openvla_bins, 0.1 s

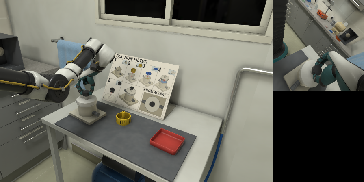R -251 5 967, -4 90 43, -97 -13 18, 28, tips 14 24 124, 24 67 125, 6 67 125, -10 43 56, -22 42 51. Base. Camera 568, 4 -91 -42

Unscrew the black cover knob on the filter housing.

128 128 128 128 129 129 37 127 122 129 128 131 129 128 131 129 128 128 128 128 128 128 128 128 128
